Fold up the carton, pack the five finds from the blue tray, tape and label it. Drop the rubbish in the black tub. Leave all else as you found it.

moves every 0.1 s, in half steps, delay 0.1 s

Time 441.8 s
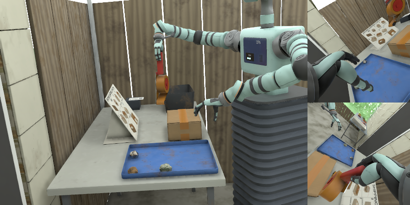C515 R506553716504600498466500406017t513524604i518553606m505554605e571532772 L553608594472592529592534480074t513504605i518418605m504418605e634549527

B485476528
B481468536
B477462542
Rt504524491m499492496 B474457548
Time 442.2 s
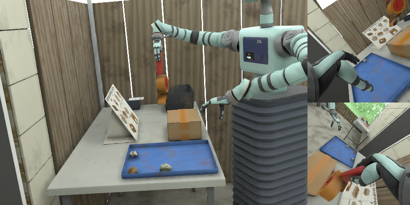C515 R504553716504600499474500403017t513524604i518553606m505554605e564532778 L562608598470592526593534488074t513504605i518418605m504418605e648549538

B471452554
B469448558
B467445562
B466443565
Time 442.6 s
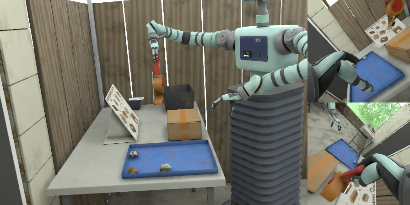C515 R500553717504600499490500400017t514524604i518553606m504554605e550532787 L577608610466592521594534503074t513504605i518418605m504418605e671549565

B465441566
B465441566
B466442565
B467443563
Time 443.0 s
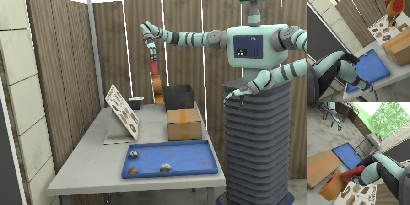C515 R496553717504600500510499401017t514524604i518553606m504554605e530532796 L592608628462592514591534522074t513504605i518418605m504418605e694549603

R500498497499502498500 B468446561
B470450557
B472454551
R503498497 B475459546
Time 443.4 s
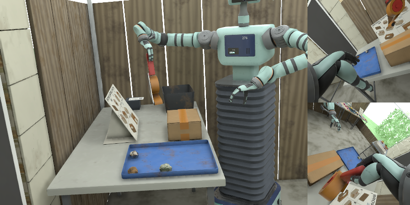C515 R491553716505600500528499404017t514524604i518553606m504554605e510532800 L602608647461592506586534539074t513504605i518418605m504418605e707549641

B478465540
B482471532
B486478525
B491486517
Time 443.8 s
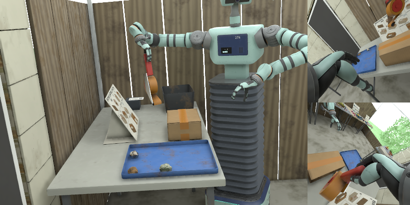C515 R488554716505600501540499408017t514524604i518553606m504554605e497532801 L607608661460592501580534549074t513504605i518418605m504418605e712549668

B495493508
Rt502524491
hold
hold
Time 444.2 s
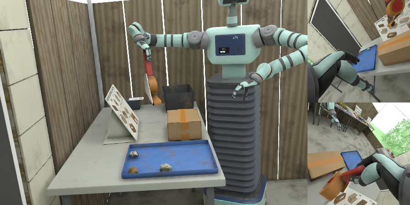C515 R488554715505600501543499410017t514524604i518553606m504554605e493532800 L608608664460592500579534552074t513504605i518418605m504418605e713549674

hold
hold
hold
hold
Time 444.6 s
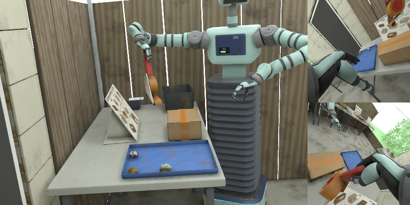C515 R488554715505600501543499410017t514524604i518553606m504554605e493532800 L608608664460592500579534552074t513504605i518418605m504418605e713549674

hold
R503504500 L501506502e504518505
R501518502e499518498 L501522502e512554514
R501534502e500530500 L501538502e514580517
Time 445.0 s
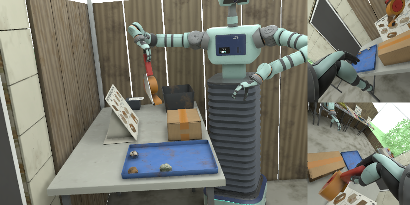C515 R488554715505600501543499410017t514524604i518553606m504554605e493532800 L608609664460592500579534552074t513504605i518418605m504418605e713551675

R503544500e498538501 L503548500e513590518
R503546500e498540501 L503550500500500500500e511590519
R503538503e498534501 L501540502e508580516
R504526505e498528501 L503528503e507568512
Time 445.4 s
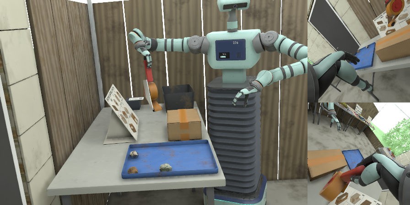C515 R488565714505600501543499410017t514524604i518553606m504554605e493542801 L608620663461592501579533552074t513504605i518418605m504418605e716574679

R504510505e500518500 L503514503e507552512
L501502502498500501500e505528509
R503494503
hold
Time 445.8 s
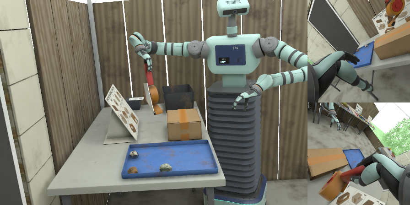C515 R488568715505600501543499410017t514524604i518553606m504554605e493545801 L608622663460592500579534551074t513504605i518418605m504418605e717581681

hold
Rt501523491i499482493m501492497
Re496520493
Re495556481
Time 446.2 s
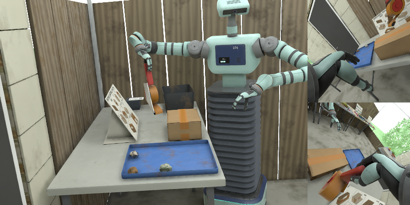C515 R488568715505600501543499410017t514524604i518553606m504554605e493545801 L608622664460592500579534551074t513504605i518418605m504418605e717581681

Re495574473
Re499572464
Re502574456
Re507568450
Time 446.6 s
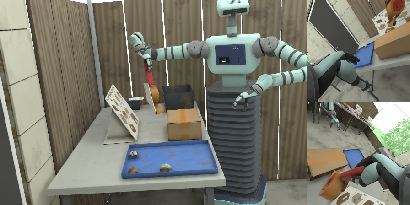C515 R488568715505600501543498410017t512524604i519552606m505554605e492559795 L608623664460592500579534551074t513504605i518418605m504418605e717581681

Rt504524491m499492497e508552454
hold
hold
hold
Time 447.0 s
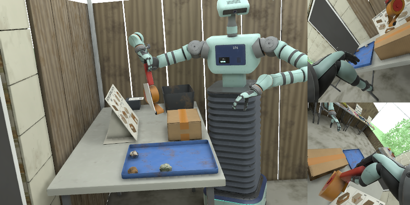C515 R488568715505600501543498410017t512524604i519552606m505554605e493570787 L608623663460592500579534551074t513504605i518418605m504418605e717581681

R502502527495508507500
R499508555492516512500e512534558
R496512576490522516500e521546571
R492514587487528519500e530554579
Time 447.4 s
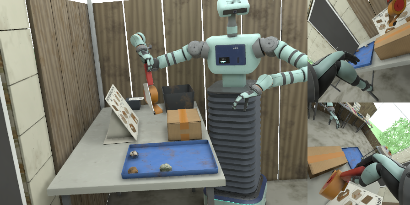C515 R487569720500600497537497407017t512524604i519552606m504554605e495573794 L608623663460592500579534551074t513504605i518418605m504418605e717581681

R489518593490530516500e538556580
R489522596493530511500t505524491
R490524597498526507500
R496526598501522502500
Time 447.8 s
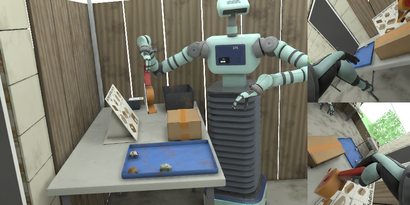C515 R484573740487599490516492402017t513524604i519552606m504554605e503586811 L608622664460592500579534551074t513504605i518418605m504418605e717581681

R501526598506518498500e547522568
R508524597510512494500e545510566
R513522596512508490500e545498572
R517522595512506490500
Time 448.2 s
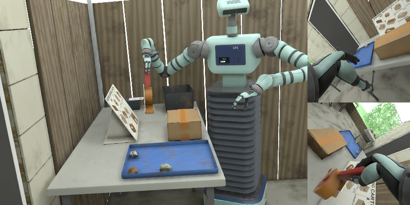C515 R484579762486599494502494400017t514523604i519552606m504553605e514592826 L608622664460592500579534551074t513504605i518418605m504418605e717581681

R521524594512504490500
R523522593512504490500
R527522592512502490500
R529522591512500490500
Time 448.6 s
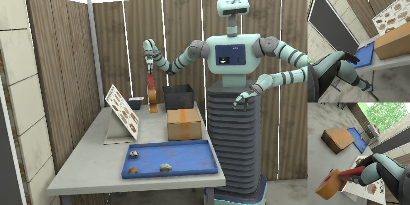C515 R489585783494600502498502400017t514523604i519552606m504553605e527590841 L608622664460592500579534551074t513504605i518418605m504418605e717581681

R527518579511500491500
R523514564509500492500e550474544
R514508538e533480530
hold
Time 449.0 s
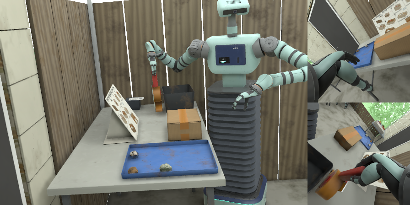C515 R494589800499600509498509400017t514523604i519552606m504553605e540586852 L608622664460592500579534551074t513504605i518418605m504418605e717581681

hold
R502498499
R502500499
R500516500502498499500
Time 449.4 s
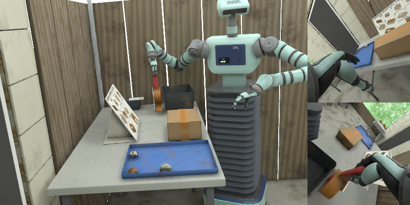C515 R495590802500599510498510401017t515523604i519552606m504553605e541585854 L608622664460592500579534551074t513504605i518418605m504418605e717581681

R499532498
R499528498
R496516498
R470506499
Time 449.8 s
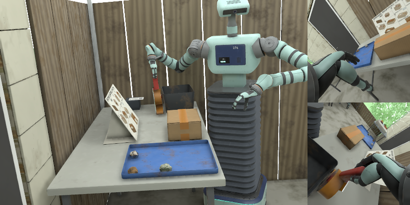C515 R495595802501599511499511401017t515523604i519552606m504553605e542589852 L608622664460592500579534551074t513504605i518418605m504418605e717581681

R440500500e455500478
R423500502500500503500
R418500501499500508500
R418502501500500513500
